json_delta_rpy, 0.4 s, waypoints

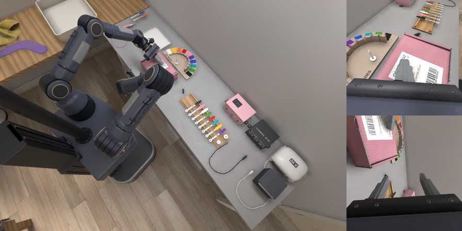R 486 -58 198, 88 -18 -44, 43 -9 90, 70. L 633 48 99, 11 -82 -56, -99 -14 0, 0. Base. Camera 129 -495 1063, 26 22 -94, 66 -75 0

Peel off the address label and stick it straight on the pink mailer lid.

{"right": {"position": {"x": 0.0, "y": -0.2, "z": -0.2}}, "left": {"position": {"x": 11.8, "y": 16.0, "z": 30.8}, "rotation": {"roll": 0.2, "pitch": -0.2, "yaw": 1.5}, "grip": 0.36}, "base": {"forward": 0.0, "left": -0.1, "turn_left": 0.0}}
